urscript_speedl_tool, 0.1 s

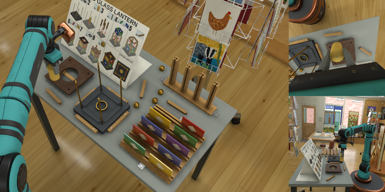R -327 1027 822, -1 100 0, -77 -1 63, 39. Camera 1172, 3 83 56, 100 -4 0

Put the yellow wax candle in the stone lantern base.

speedl(in_tool([-0.057, -0.253, -0.008, 0.00, 0.00, 0.00]), a=5)
rq_move(187)
